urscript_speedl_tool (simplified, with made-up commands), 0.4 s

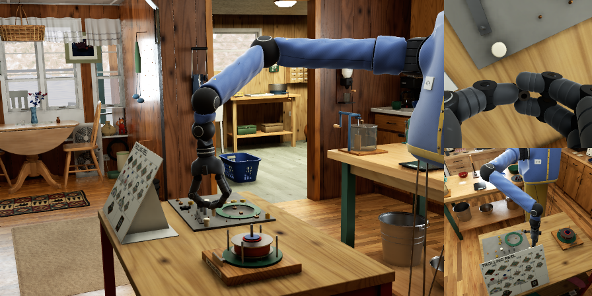R -47 470 1601, 7 100 -2, 98 -8 -16, 0, tips 0 -10 158, 15 7 159, -15 7 160. Base. Camera 1396, 0 17 99, 100 3 0

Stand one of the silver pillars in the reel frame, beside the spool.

speedl(in_tool([-0.261, 0.099, -0.047, -0.01, -0.02, 0.28]), a=5)
rq_move(255)
set_thumb([0.000, 0.002, 0.000])
set_index([0.000, 0.000, 0.000])
set_middle([0.000, 0.000, 0.000])
set_base([0.000, 0.000, 0.000])
